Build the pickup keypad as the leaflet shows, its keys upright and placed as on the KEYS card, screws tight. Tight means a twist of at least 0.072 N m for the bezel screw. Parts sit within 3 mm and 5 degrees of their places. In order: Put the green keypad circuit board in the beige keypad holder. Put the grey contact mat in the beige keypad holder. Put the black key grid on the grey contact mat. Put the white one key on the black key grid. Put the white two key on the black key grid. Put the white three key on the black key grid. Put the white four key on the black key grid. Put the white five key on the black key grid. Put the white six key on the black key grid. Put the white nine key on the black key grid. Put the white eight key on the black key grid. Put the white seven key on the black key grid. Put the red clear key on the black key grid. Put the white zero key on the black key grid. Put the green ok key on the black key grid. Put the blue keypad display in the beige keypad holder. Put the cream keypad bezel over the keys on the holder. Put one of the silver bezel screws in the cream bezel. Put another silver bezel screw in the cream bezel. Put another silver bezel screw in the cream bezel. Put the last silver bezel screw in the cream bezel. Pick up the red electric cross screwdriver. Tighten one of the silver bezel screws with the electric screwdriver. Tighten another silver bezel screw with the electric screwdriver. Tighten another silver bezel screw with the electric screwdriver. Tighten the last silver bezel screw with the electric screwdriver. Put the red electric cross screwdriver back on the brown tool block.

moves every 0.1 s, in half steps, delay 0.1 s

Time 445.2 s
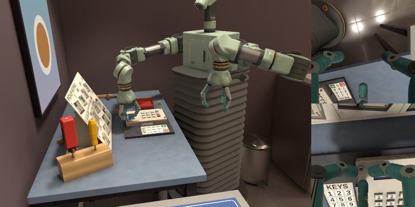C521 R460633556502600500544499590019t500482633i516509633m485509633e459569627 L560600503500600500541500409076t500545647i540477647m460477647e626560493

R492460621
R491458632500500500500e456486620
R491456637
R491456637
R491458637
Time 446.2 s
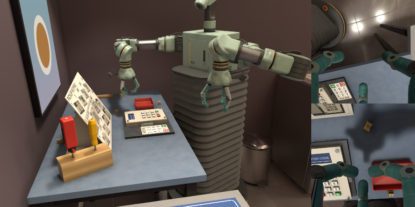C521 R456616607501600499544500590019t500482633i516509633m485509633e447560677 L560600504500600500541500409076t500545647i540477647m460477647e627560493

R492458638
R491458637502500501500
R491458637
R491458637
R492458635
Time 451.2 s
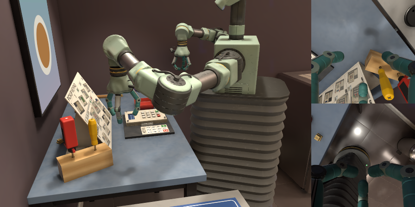C521 R538599658500600500597500522019t500482633i516509633m485509633e601554687 L463593471501600501497501400076t500545647i540477647m460477647e508558421

L386448468499414502500e453440548
L386448468499414502500e450436555
L386450468499414502500e449434564
L385450469496412502500e440436580
L385454469496414502500e438444593
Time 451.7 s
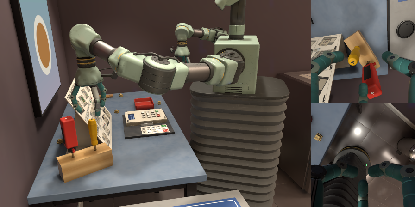C521 R538599658500600500597500522019t500482633i516509633m485509633e601554687 L439583465501600501556500417076t500545647i540477647m460477647e498547431

L398468471499422502500
L417488477499436502500
L447518485499458502500
L474536492498478503500
L493534495
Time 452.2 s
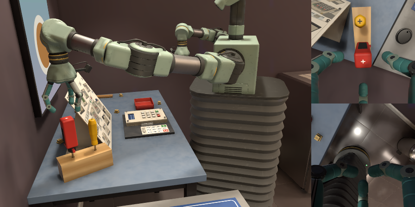C521 R538600659500600500597500522019t500482633i516509633m485509633e601554687 L420580461501600501588499452076t500545647i540477647m460477647e487539448

L501520496
hold
L502500501500500500500
L503498502
hold
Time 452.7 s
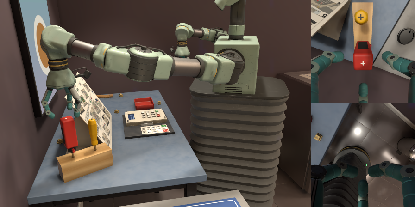C521 R538599658500600500597500522019t500482633i516509633m485509633e601554687 L419584460500600500589500454076t500545647i540477647m460477647e487542448

L504510501
L504530501
L504558501
L503582502500498500500
L503596502
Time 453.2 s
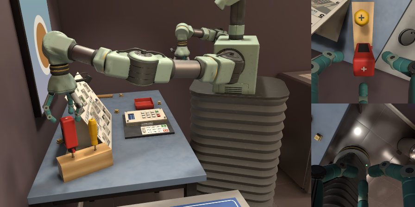C521 R538599658500600500597500522019t500482633i516509633m485509633e601554687 L420590460500600500589500454076t500545647i540477647m460477647e487545446

L505600503
L504590501
L504572501
L503548499
hold
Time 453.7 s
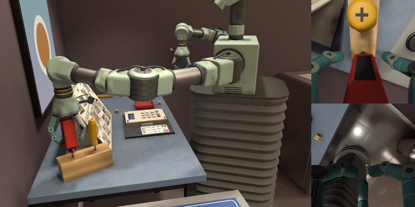C521 R538599658500600500597500522019t500482633i516509633m485509633e601554687 L420609461500600500589499455076t500545647i540477647m460477647e488557443

L503508499
hold
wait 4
L503496502
hold
hold
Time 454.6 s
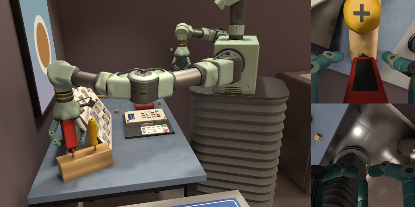C521 R538599658500600500597500522019t500482633i516509633m485509633e601554687 L420611461500600500589500455076t500545647i540477647m460477647e488559443

hold
Lt500495500i496502500m504502500
Lt500487500i490506500m511506500
Li490506500
Lt500487500i489506500m511506500
Lt500486500i489506500m511506500
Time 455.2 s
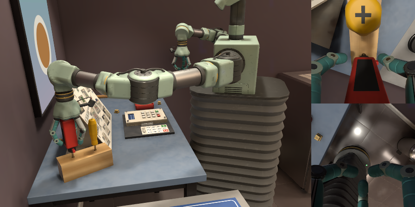C521 R538599658500600500597500522019t500482633i516509633m485509633e601554687 L420611461500600500589500455058t500535647i533481647m468481647e488559443

Lt500495500i489506500m502501500
Lt500501499i489507500m499501499
Lt500485494i487508494m516511493
Lt500475489i478514487m529517486
Lt500471487i475515483m533518483
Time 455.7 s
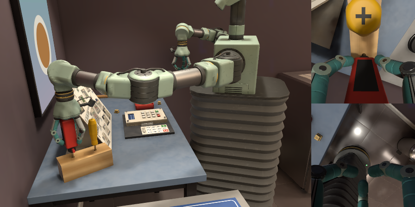C521 R538599659500600500597500522019t500482633i516509633m485509633e601554687 L420611461500600500589500455046t500531648i523487648m470483647e488559443

Lt500470486i471517481m535521480
Lt500468484i467519478m536524477
Lt500467483i466519476m537526475
Lt500468484
L503492499
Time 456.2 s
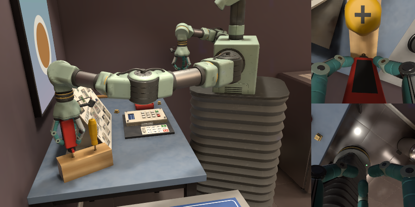C521 R538599658500600500597500522019t500482633i516509633m485509633e601554687 L420611461500600500589500455043t500528647i523486646m473482647e488559443

L503476499
L503454499
L503426499
L503404502
L503382502
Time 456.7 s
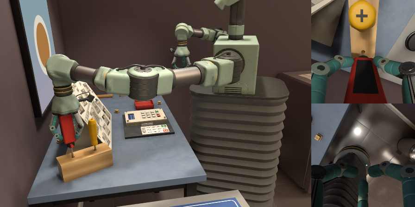C521 R538599658500600500597500522019t500482633i516509633m485509633e601554687 L420602461500600500589500455043t500528647i523486646m472482647e488554444

L505366506
L512362518500506500500i467519478m537527476
L522368535500514500500
L535396565500526500500
L549428592500536500500
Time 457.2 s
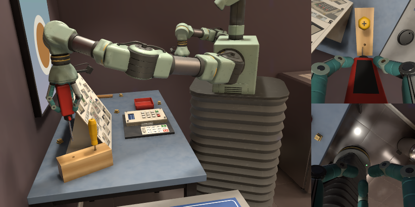C521 R538599658500600500598500522019t500482633i516509633m485509633e601554687 L421578464500600500587500451043t500528647i523486646m472482647e487541448

L558466613500542500500e504480505
L562494621500546500500
L564512622500548500500
L563522624500548500500
L560524624501548498500
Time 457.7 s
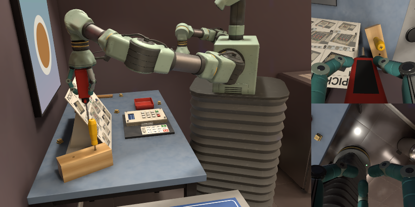C521 R538599658500600500597500522019t500482633i516509633m485509633e601554687 L434574490500600499565500424043t500528647i522486646m472482647e488537449

L555524625501548498500m536527476
L551524627501548498500
L548526628502548501500
L544524630502548501500
L541526630502548501500
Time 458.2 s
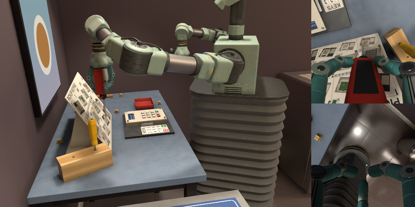C521 R538599659500600500597500522019t500482633i516509633m485509633e601554687 L444580514500600499539500408043t500528647i522486646m472483647e483540457

L536524631501548498500
L531526631501548498500
L527524633501548498500
L525524634502548501500
L519524635502548501500
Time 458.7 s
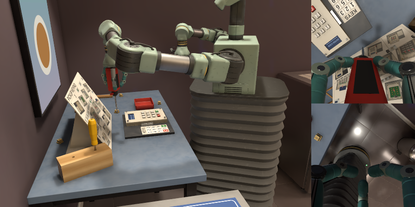C521 R538600659500600500597500522019t500482633i516509633m485509633e601554687 L451586542501600500505500400043t500528647i522486646m472483647e477542476

L516524632502546501500
L513524633502546501500
L513524633502546501500
L512524627502546501500
L512524617502542501500t499468484i469519479
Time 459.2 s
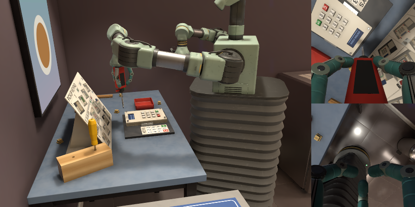C521 R538600659500600500597500522019t500482633i516509633m485509633e601554687 L454592570501600500471500404043t500528647i522486646m472483647e475544501

L509524586502532501500
L507524553502520501500
L504516522
hold
hold
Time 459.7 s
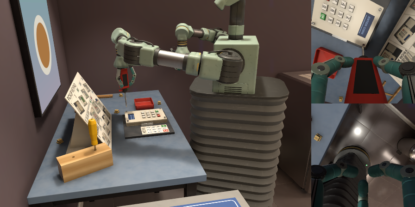C521 R538600659500600500597500522019t500482633i516509633m485509633e601554687 L455597586500600500454500411043t500528647i522486646m472483647e478546519

hold
L504496498
hold
hold
hold
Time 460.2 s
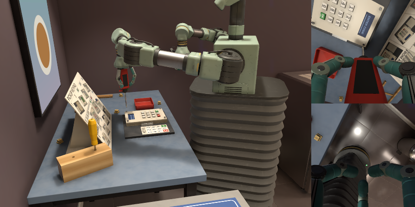C521 R538600659500600500597500522019t500482633i516509633m485509633e601554687 L455598586500600500454500411043t500528647i522486646m472483647e478546519

L502496494
L503496492
hold
Lt499468484i470519480m536527475
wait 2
L501506496
L499516494501500503500
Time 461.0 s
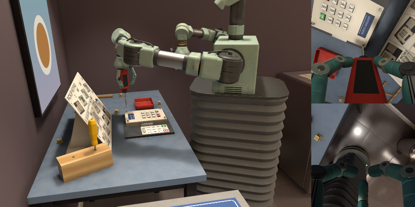C521 R538600659500600500597500522019t500482633i516509633m485509633e601554687 L455598585500600500454500411043t500529647i523486646m472483647e478546518

L500520493
L501516496
L502512497
L502510497
L502512497
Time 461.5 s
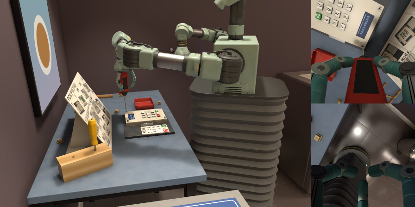C521 R538600659500600500597500522019t500482633i516509633m485509633e601554687 L455602585499600500454500411043t500529647i523486646m472483647e477549517

L502512497
L502510497t499468484i471518481
hold
hold
hold
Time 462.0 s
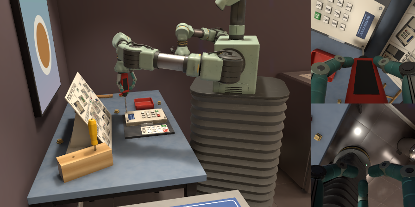C521 R538599659500600500598500522019t500482633i516509633m485509633e601554687 L455603585499600500454500411043t500528647i523486646m472483647e477550517

Lt499468484
L502510497t499468484
Lt499468484i472518482
L502510497t499468484
Lt499468484
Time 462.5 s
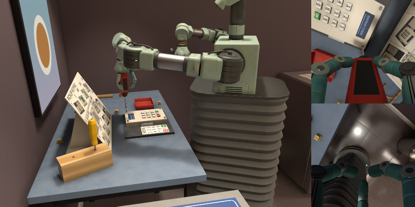C521 R538600659500600500597500522019t500482633i516509633m485509633e601554687 L455603585499600500454500411043t500528647i523486646m472483647e477550517

Lt499468484
Lt499468484
L502510497t499468484
Lt499468484
Lt499468484i472518483
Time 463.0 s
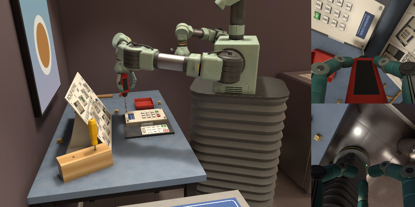C521 R538600659500600500597500522019t500482633i516509633m485509633e601554687 L455603585499600500454500411043t500528647i523486646m472483647e477550517

Lt499468484
L502510497t499468484
Lt499468484
Lt499468484
Lt499468484i473517483
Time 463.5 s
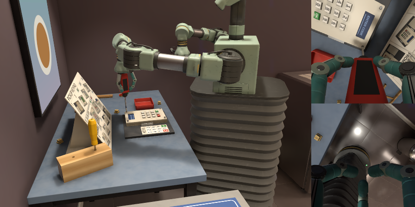C521 R538599659500600500597500522019t500482633i516509633m485509633e601554687 L455603585499600500454500411043t500529647i523486646m472483646e477550517

Lt498468484
Lt498468484
Lt498468484
L502508497t498468484
Lt498468484i473517484m536528475
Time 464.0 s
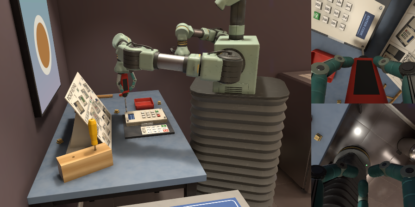C521 R538599659500600500597500522019t500482633i516509633m485509633e601554687 L455603585499600500454500411043t500528647i523486646m472483646e477550517

L502510497t498468484
Lt498468484
Lt498468484
Lt498468484
Lt498468484
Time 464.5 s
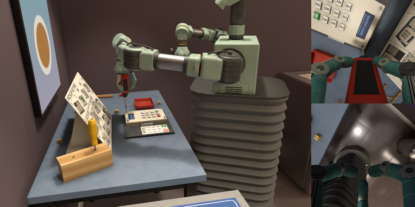C521 R538599659500600500597500522019t500482633i516509633m485509633e601554687 L455604585499600500454500411043t500528647i523486646m472483646e477551517

Lt498468484
Lt498468484i474517484
L502510497t498468484
Lt498468484
Lt498468484
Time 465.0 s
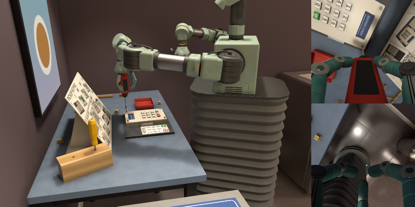C521 R538599659500600500597500522019t500482633i516509633m485509633e601554687 L455604585499600500454500411043t500528647i523486646m472483646e477551517

Lt498468484i474517485
Lt498468484
Lt498468484
Lt498468484
Lt498468484
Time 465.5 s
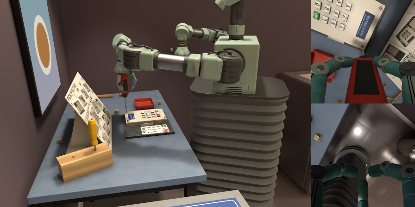C521 R538599659500600500597500522019t500482633i516509633m485509633e601554687 L455604585499600500454500411043t500529647i523486646m472483646e477551517

Lt498468484
Lt498468484
Lt498469485i476519485m538526475
Lt498469485i477520485m540525475
Lt498469485i478522485m541523475
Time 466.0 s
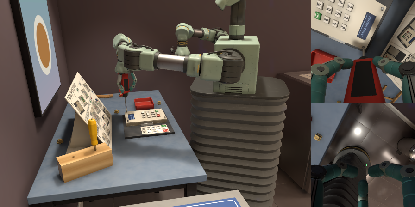C521 R538599659500600500597500522019t500482633i516509633m485509633e600554687 L456604585499600500455500410044t500528646i520483645m468486647e477551517

Lt498469484i478528483m542515475
Lt498469484i478529482
Lt498469484i478530482m542514476
Lt498470484i478531481m543513476
Lt498470484i478532481m543512476
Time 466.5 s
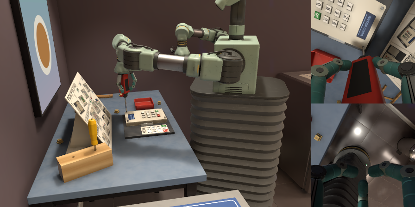C521 R538599659500600500597500522019t500482633i516509633m485509633e600554687 L455604585500600501455500410042t500526646i519480645m469492645e477551517

Lt498470484i478534480m544510476
L501506496t497471485i479537479m544507476
L501504496499494502500t497471485i479538478m545506476
L502498497499468502500t497471485i479539477
L503492499499444502500t497472485i478540477m546505476
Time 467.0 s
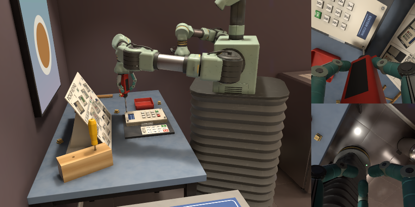C521 R538599659500600500597500522019t500482633i516509633m485509633e600554687 L455604585500600501457501410041t500525646i519478645m469493645e477551517

L504490501497430501500t497471485i477539476m545506476
L507486500497436501500t497471485i473537475
L507480500499456502500t497471485i468534474
L508470498499478502500t498470485i464530474m535512478
L512458496t498470485i461527474m532513479
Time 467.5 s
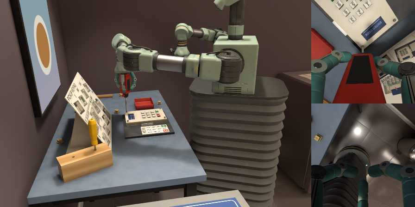C521 R537600659500600500597500522019t500482633i516509633m485509633e601554687 L455604585500600499498499400041t500526646i533489647m482485645e477552518

L531450487502506501500t500469483i454517474m527521479e498482492
L560448473502516501500
L588478454500522500500t500470484i451514474m522524482
L607494443500528500500i454518474m526522481
L617496440500530500500i456521474m528520480
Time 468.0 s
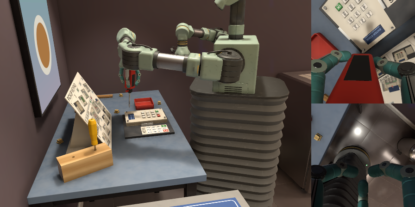C521 R538599659500600500598500522019t500482633i516509633m485509633e601553687 L463597582499600500495500400041t500525646i533487648m481485644e476550514

L624494437500532500500i459523474m532518478
L628492438500532500500
L631492437500534500500
L630494439500532500500i459524474m532518478
L621494440500530500500
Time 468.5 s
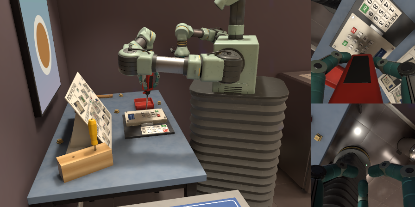C521 R538600659500600500597500522019t500482633i516509633m485509633e601554687 L488596570497600501473500404041t500526646i532486647m480485645e474551502

L601498448498526499500
L571506464498518499500
L542510478498510499500t500471485i459524474m532517479
hold
L508502496
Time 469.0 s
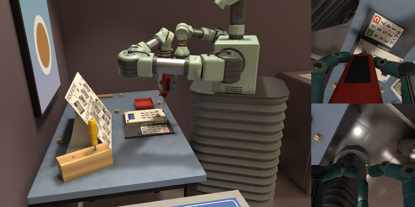C521 R538599659500600500597500522019t500482633i516509633m485509633e601554687 L506597560497600501458500409041t500526646i533487647m481484645e474553501

L504498498
hold
hold
L496508502497500493500
L490520508495500487500i458524474m531517479
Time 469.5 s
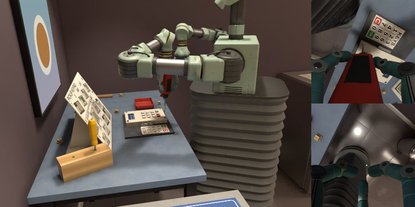C521 R538600659500600500597500522019t500482633i516509633m485509633e601554687 L507598560497600501457499410041t500526646i534488647m482484645e474554501

L488524506
L493518503
L499512497
L502510497
L502512497
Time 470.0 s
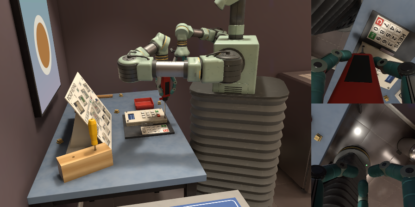C521 R538600659500600500597500522019t500482633i516509633m485509633e601554687 L506603561503600498457500410041t500526646i535489647m483483644e474558501

L502512497
L501512498
L501512498
hold
hold
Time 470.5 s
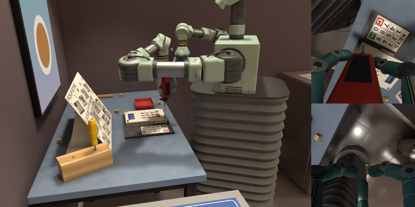C521 R538599659500600500597500522019t500482633i516509633m485509633e601554687 L506603561503600498457499410041t500525646i535490647m484483644e474558501

hold
hold
hold
hold
L502512497
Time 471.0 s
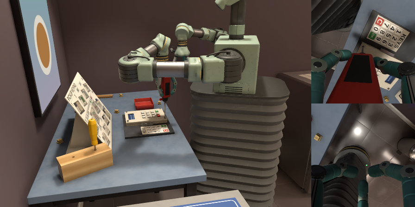C521 R538600659500600500597500522019t500482633i516509633m485509633e601554687 L506603561503600498457499410041t500525646i535490647m484483644e474558501

hold
hold
hold
hold
hold
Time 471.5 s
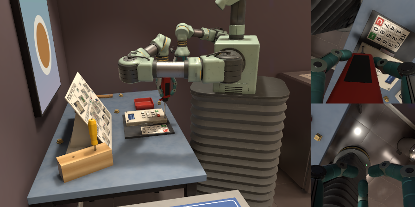C521 R538599659500600500597500522019t500482633i516509633m485509633e601554687 L506604561503600498457499410041t500525646i535490647m484483644e474559501

hold
L501510498
hold
L501510498
hold
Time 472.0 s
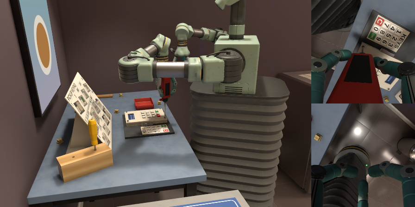C521 R538599659500600500597500522019t500482633i516509633m485509633e601554687 L506604561503600498457499410041t500525646i535490647m484483644e474559501

hold
L502510497
hold
L502510497
hold
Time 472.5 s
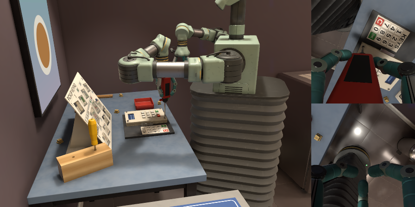C521 R538599659500600500597500522019t500482633i516509633m485509633e601554687 L506604561503600498457499410041t500525646i535490647m484483644e474559501

hold
hold
L501510498
hold
hold
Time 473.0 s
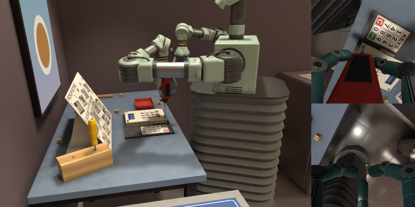C521 R538599659500600500597500522019t500482633i516509633m485509633e601554687 L506604561503600498457499410041t500525646i535489647m483483644e474559501

hold
hold
L503510499i458524473m531514480
Li461527474m533512479
Lt499471485i464531474m537507479
